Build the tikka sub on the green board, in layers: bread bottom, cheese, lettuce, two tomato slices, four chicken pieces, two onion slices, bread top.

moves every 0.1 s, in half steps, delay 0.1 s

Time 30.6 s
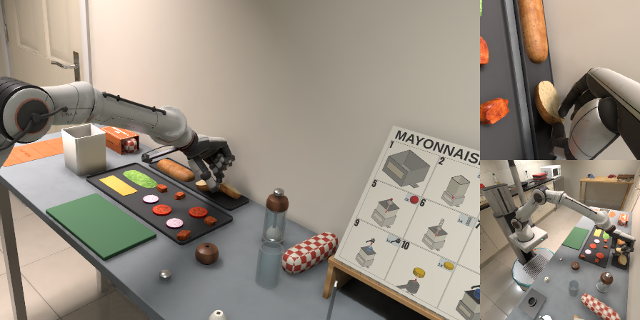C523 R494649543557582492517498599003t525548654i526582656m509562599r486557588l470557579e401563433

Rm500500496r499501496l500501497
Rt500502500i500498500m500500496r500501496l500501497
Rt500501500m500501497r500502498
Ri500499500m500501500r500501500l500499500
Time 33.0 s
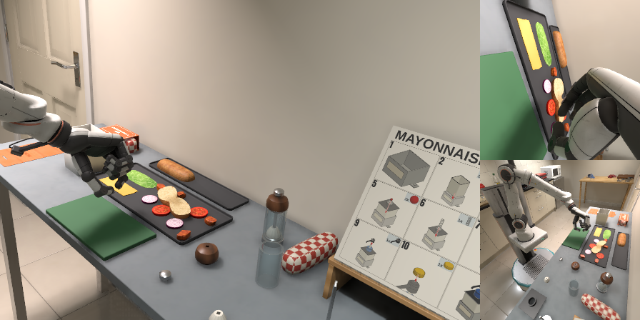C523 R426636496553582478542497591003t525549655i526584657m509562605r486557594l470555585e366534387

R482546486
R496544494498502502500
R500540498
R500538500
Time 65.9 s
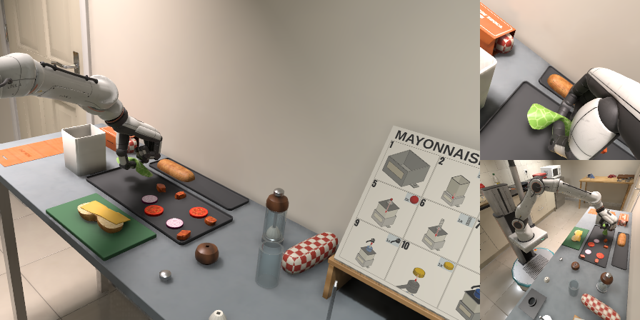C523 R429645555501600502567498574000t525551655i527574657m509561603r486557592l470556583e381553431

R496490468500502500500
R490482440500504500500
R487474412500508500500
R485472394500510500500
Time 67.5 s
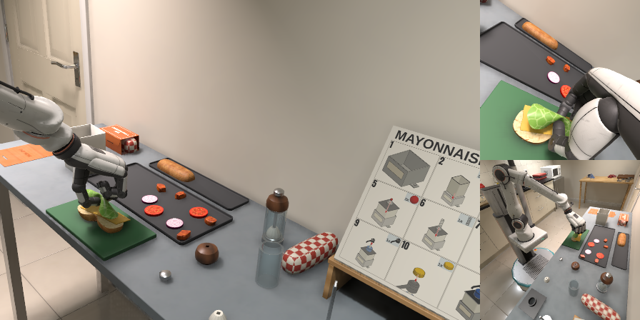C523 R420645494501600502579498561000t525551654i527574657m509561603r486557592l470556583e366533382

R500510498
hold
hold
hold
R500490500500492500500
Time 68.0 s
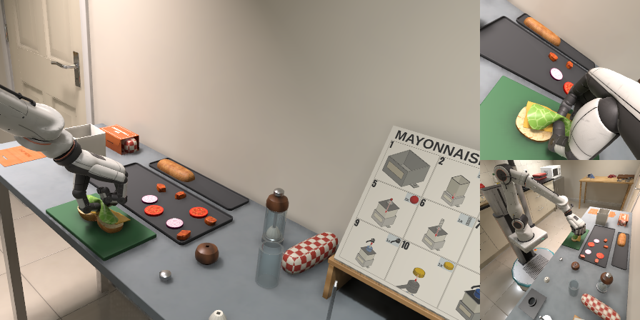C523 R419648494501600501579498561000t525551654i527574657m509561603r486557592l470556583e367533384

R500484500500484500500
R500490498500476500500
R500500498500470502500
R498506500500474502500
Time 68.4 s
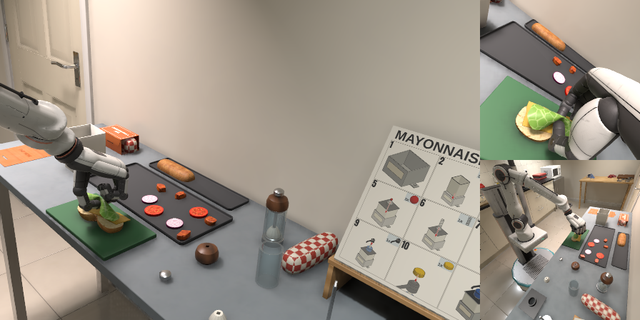C523 R419646494501600501572498570000t525551654i527574657m509561603r486557592l470556583e366533382

R500510500502482500500
hold
hold
hold
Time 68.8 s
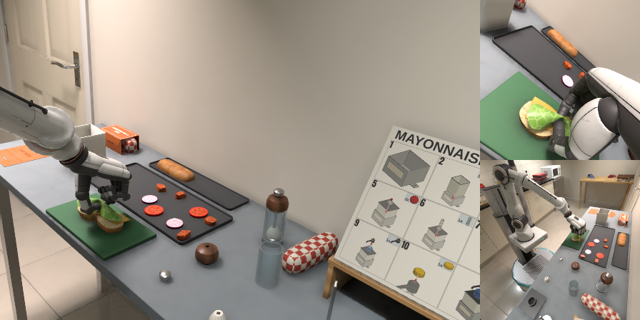C523 R419648495501600501561498579000t525551654i527574657m509561603r486557592l470556583e367533382

R500500498
R500500498500498500500
hold
hold
hold
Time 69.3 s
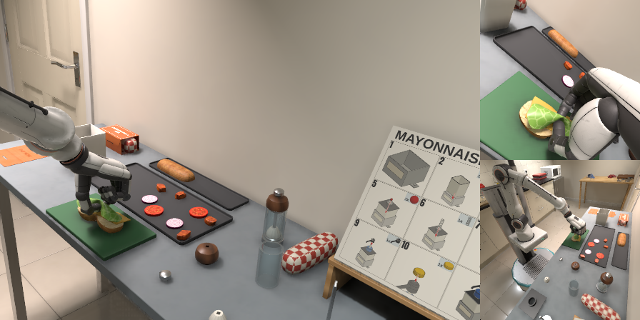C523 R419648495501600502561498580000t525551654i527574657m509561603r486557592l470556583e367533382

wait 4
Rt500499500i500501500r500500501
Rt499493501i498511501m500500501l500500501
Rt499485501i497522500m500500502r500500502l500499502
Rt499483502i498519499
Rt499488502i498515499
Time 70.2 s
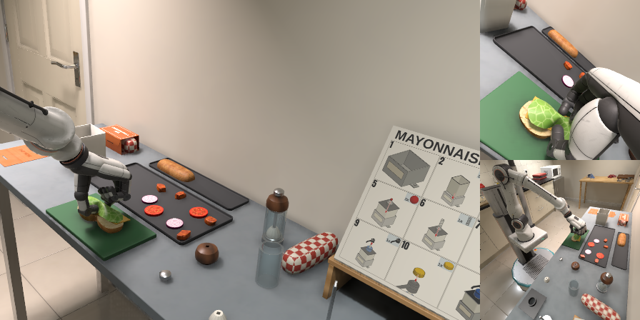C523 R419648495501600502561498579015t524540655i525591657m509561604r486557593l470555584e367533382

Rt500494500
Rt500499498
Rt500500498
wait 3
R500490498500514500500
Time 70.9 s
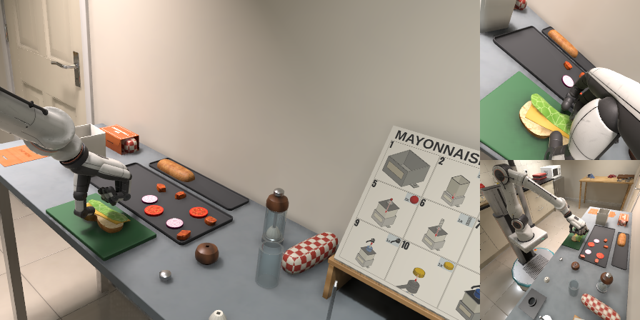C523 R419648495501600502561498579028t523532655i523601657m509561605r486557594l470555585e367533382

R500480498500530500500
R502480500500544500500
R502486502500552500500
R502492504500560498500
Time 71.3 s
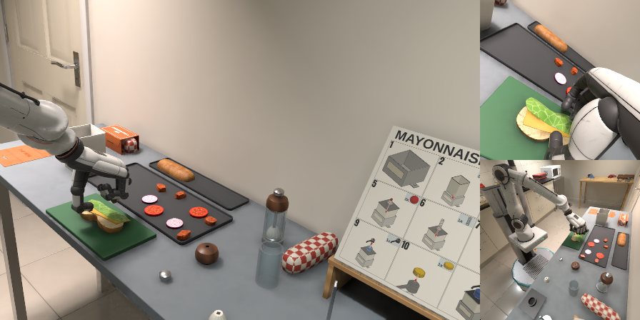C523 R419645494500600501575499566028t523532655i523601657m509561605r486557594l470555585e366533382

R502494504500564498500
R502498504500566498500
R502500502498564500500
R500502500498564500500
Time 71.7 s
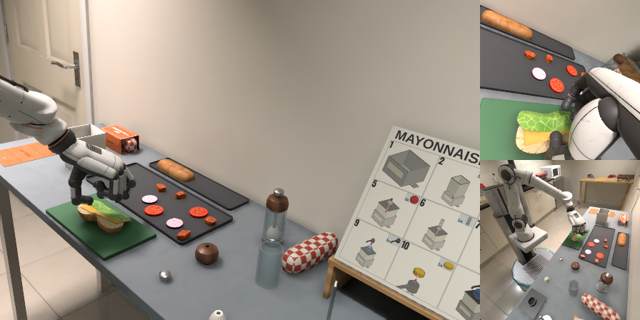C523 R420644495501600502597498524028t523532655i523601657m509561605r486557594l470555585e368534391

R500502500498566500500
R500504500498564500500
R500506500498564500500
R498508498498558502500
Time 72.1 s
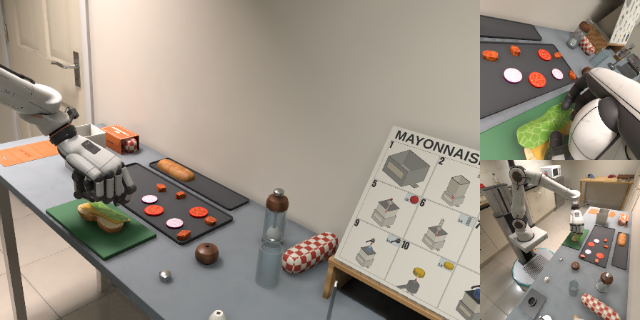C523 R420645496502600501597499475028t523532655i523601657m509561605r486557594l470555585e369538406

R498508498500550502500
R500510498500534500500
R500514498498516500500
R500516498
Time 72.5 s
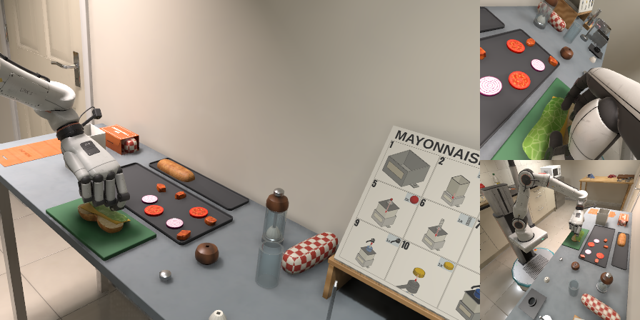C523 R420647496502600500581499441028t523532655i523601657m509561605r486557594l470555585e372543417

R500516498
R500508498
hold
hold
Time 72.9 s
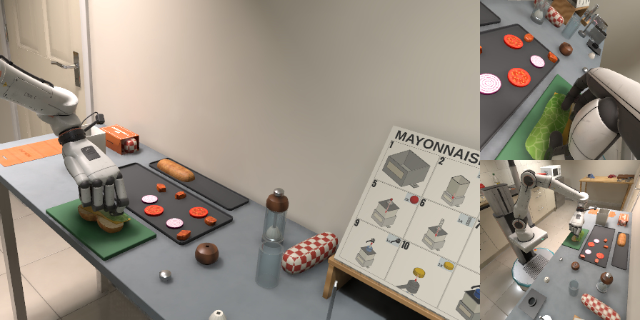C523 R420650496501600499579499439028t523532655i523601657m509561605r486557594l470555585e372544419

hold
R496500492
R490500486
R486498484
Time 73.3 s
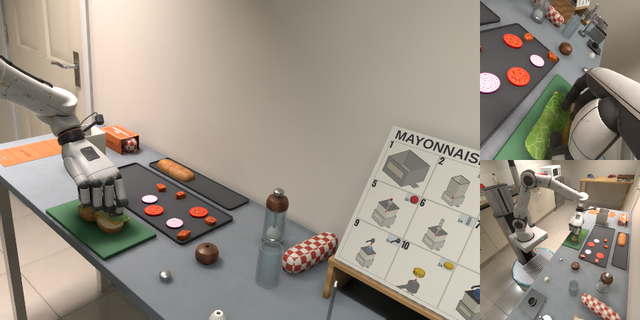C523 R419650495501600499580499439028t523532655i523601657m509561605r486557594l470555585e372544419

R488498486
R492500490
hold
hold
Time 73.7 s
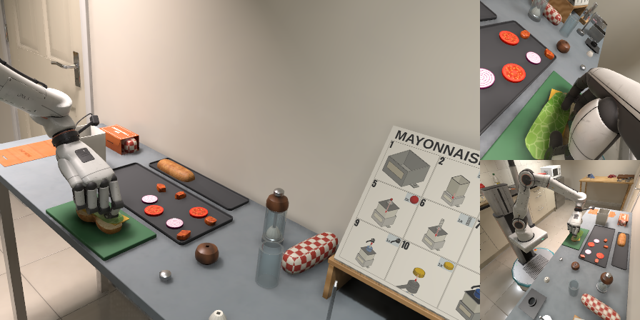C523 R417650493501600500580499440028t523532655i523601657m509561605r486557594l470555585e371543417

hold
R496498492500496500500
R492498484500490500500
R490498480500488500500
R490496482500490500500
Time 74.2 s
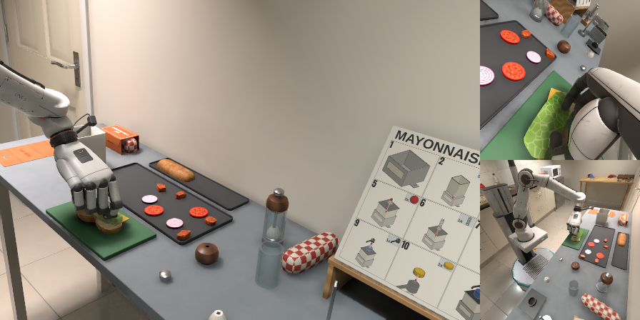C523 R416650491501600499582499442028t523532655i523601657m509561605r486557594l470555585e370541415

R492486488500492500500
R494476492500494500500
R498468494
R500466496
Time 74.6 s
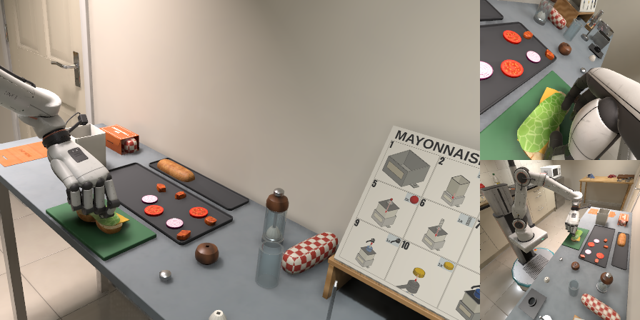C523 R414647489501600500585499448028t523532655i523601657m509561605r486557594l470555585e369539410

R500476498
hold
hold
hold
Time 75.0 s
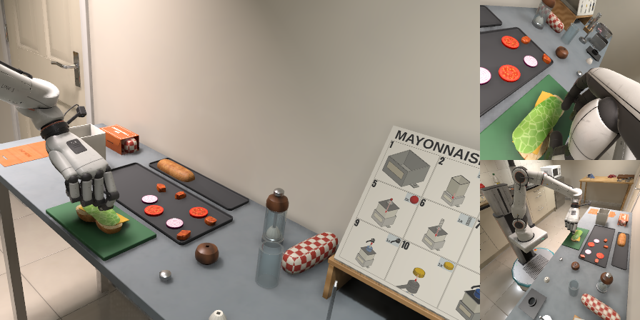C523 R414643489501600500585499448028t523532655i523601657m509561605r486557594l470555585e369538407

hold
R520500514500504502500
R540502532500510502500
R550504540500512500500
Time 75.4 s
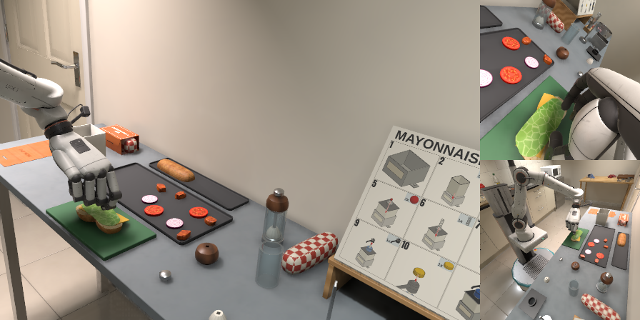C523 R417643491501600499584499446028t523532655i523601657m509561605r486557594l470555585e369539409

R550504540502510498500
R548508534502510500500
R540516530502510500500
R524530518
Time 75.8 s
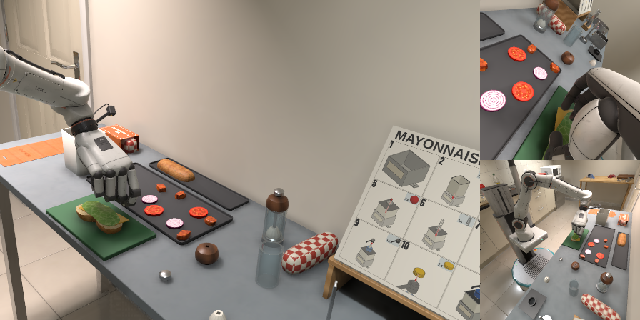C523 R428645499500600499579499439028t523532655i523601657m509561605r486557594l470555585e374545420

R506538504
R496530494
R492518490
R490508486
